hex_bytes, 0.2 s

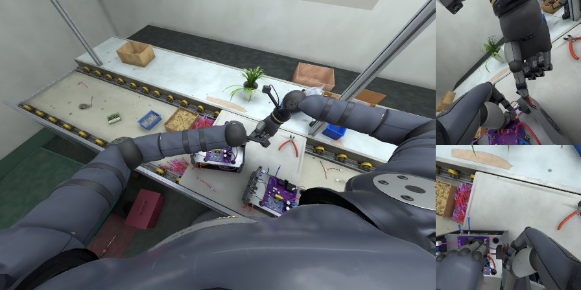R 134 526 336, -71 52 -48, 27 82 50, 0, tips 14 38 123, 18 49 125, 6 44 68, -10 41 61, -21 40 55. L 72 548 350, -8 100 5, -25 3 -97, 0, tips 14 -40 124, 16 -54 126, 6 -45 63, -10 -42 56, -22 -42 51. Base. Head -13 60. Camera 730, 0 86 51, 100 0 0

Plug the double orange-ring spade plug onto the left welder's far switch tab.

800800800800800800FFF8008008008008008008008008008008008008008008007FB80180286082D7D6FF9800800800800800800800800800800800800800800800800800800800800
